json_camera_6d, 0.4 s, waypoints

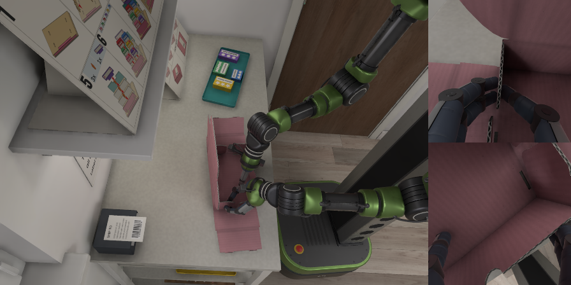R 125 93 1137, 3 35 94, 43 -85 30, 126, tips 0 -75 145, 12 74 147, -12 74 146. L 52 211 1056, -72 46 52, -13 -82 56, 0, tips 0 7 146, 12 -8 146, -12 -8 148. Base. Camera 1823, 7 -55 -83
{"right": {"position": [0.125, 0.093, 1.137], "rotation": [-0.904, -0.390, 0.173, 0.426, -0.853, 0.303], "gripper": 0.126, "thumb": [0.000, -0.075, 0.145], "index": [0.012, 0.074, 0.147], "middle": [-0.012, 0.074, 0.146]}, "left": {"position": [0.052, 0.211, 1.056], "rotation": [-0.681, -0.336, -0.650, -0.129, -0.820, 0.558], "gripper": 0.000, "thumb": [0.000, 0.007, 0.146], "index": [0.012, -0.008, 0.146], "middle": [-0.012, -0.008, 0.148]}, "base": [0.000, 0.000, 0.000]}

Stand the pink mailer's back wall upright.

{"right": {"position": [0.128, 0.097, 1.151], "rotation": [-0.906, -0.383, 0.181, 0.417, -0.880, 0.228], "gripper": 0.116, "thumb": [0.000, -0.070, 0.148], "index": [0.012, 0.072, 0.147], "middle": [-0.012, 0.073, 0.146]}, "left": {"position": [0.051, 0.212, 1.057], "rotation": [-0.681, -0.336, -0.650, -0.129, -0.820, 0.558], "gripper": 0.000, "thumb": [0.000, -0.006, 0.140], "index": [0.012, -0.001, 0.143], "middle": [-0.012, 0.004, 0.143]}, "base": [0.000, -0.001, 0.000]}
